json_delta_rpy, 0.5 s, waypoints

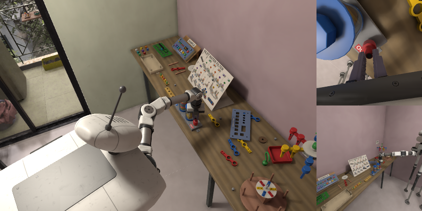R 818 286 96, 1 1 -100, 76 -66 0, 15. Base. Camera 48 -523 1334, 37 61 -70, 80 -59 -10

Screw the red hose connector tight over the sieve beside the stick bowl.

{"arm": {"position": {"x": -0.7, "y": -0.7, "z": -0.9}, "rotation": {"roll": 0.0, "pitch": 1.1, "yaw": -67.5}, "grip": 0.08}, "base": {"forward": 0.1, "left": 0.1, "turn_left": 0.0}}
